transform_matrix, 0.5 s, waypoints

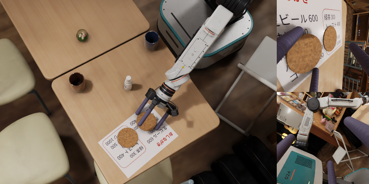R 447 -108 1129, -9 99 -7, 99 8 -14, 116. L 817 516 739, 77 26 -58, 55 19 81, 108. Camera 1214 939 2398, -25 -31 -92, -85 53 5
right matrix: 0.131 0.987 -0.091 0.447 0.081 0.081 0.993 -0.108 0.988 -0.137 -0.069 1.129; gripper: 0.116
left matrix: -0.320 0.551 0.770 0.817 0.947 0.188 0.259 0.516 -0.002 0.813 -0.583 0.739; gripper: 0.108

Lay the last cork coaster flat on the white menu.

right matrix: 0.130 0.987 -0.091 0.447 0.081 0.081 0.993 -0.108 0.988 -0.136 -0.070 1.129
left matrix: -0.321 0.551 0.771 0.817 0.947 0.189 0.259 0.515 -0.003 0.813 -0.582 0.754; gripper: 0.110
